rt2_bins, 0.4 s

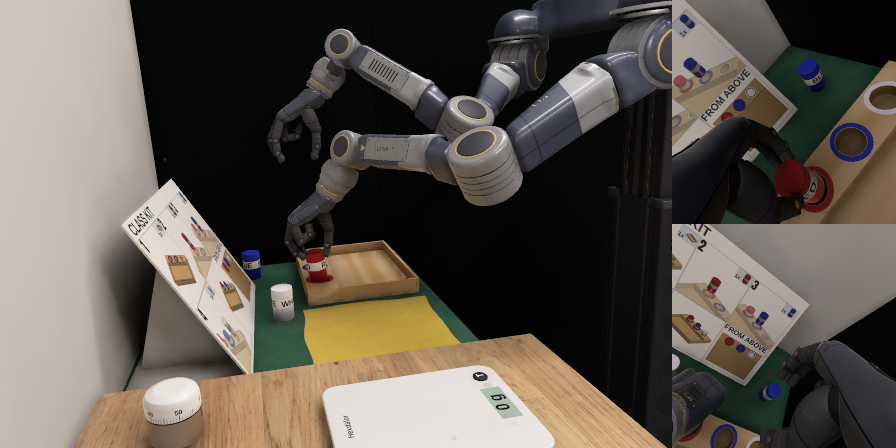R 594 -182 296, 0 0 -100, 100 -9 0, 54, tips 15 12 124, 24 81 125, 6 81 125, -10 40 66, -21 39 59. L 582 -120 97, -8 -4 -100, -94 34 6, 33, tips 16 -22 124, 24 -70 125, 6 -70 125, -10 -42 56, -22 -42 51. Base. Camera 681 945 422, -14 -96 -24, -99 16 -7

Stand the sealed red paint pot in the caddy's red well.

0 128 128 128 128 128 128 110 128 128 128 128 128 128 128 128 128 128 128 128 128 128 128 127 129 109 128 128 128 208 128 128 128 128 128 128 128 128 128 128 128 128 128 128 128 128 128 128
